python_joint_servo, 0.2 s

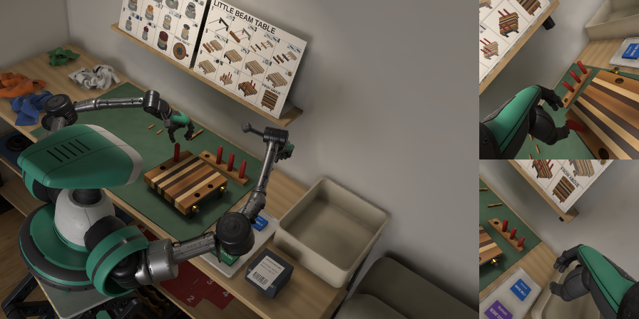R joints 121 32 -90 65 96 -72 10, 658 -134 1140, 0 0 -100, 90 43 0, 26, tips 15 26 125, 24 68 126, 7 67 125, -10 40 66, -21 39 60. L joints 93 66 -68 113 70 -73 36, 546 235 1025, 5 1 -100, -98 19 -5, 39, tips 14 -20 124, 23 -73 125, 6 -74 125, -10 -40 66, -21 -39 59. Torso joints 214. Base. Camera -320 -886 2232, 55 50 -67, 76 -64 14
right.servo_j([2.109, 0.551, -1.566, 1.138, 1.671, -1.254, 0.183])
right.gripper.move(0.026)
right.move_thumb(0.015, 0.026, 0.125)
right.move_index(0.024, 0.068, 0.126)
right.move_middle(0.007, 0.067, 0.125)
right.move_ring(-0.010, 0.040, 0.066)
right.move_little(-0.021, 0.039, 0.060)
left.servo_j([1.618, 1.156, -1.191, 1.973, 1.220, -1.282, 0.627])
left.gripper.move(0.039)
left.move_thumb(0.014, -0.020, 0.124)
left.move_index(0.023, -0.073, 0.125)
left.move_middle(0.006, -0.074, 0.125)
left.move_ring(-0.010, -0.040, 0.066)
left.move_little(-0.021, -0.039, 0.059)
torso.move(0.214)
base.move(0.000, 0.000, 0.000)

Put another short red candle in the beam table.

right.servo_j([2.105, 0.552, -1.567, 1.139, 1.671, -1.251, 0.182])
right.move_middle(0.007, 0.068, 0.125)
right.move_ring(-0.010, 0.040, 0.065)
left.servo_j([1.667, 1.035, -1.220, 1.838, 1.209, -1.298, 0.605])
left.gripper.move(0.040)
left.move_thumb(0.015, -0.019, 0.124)
left.move_index(0.023, -0.074, 0.125)
left.move_middle(0.006, -0.075, 0.125)
torso.move(0.215)
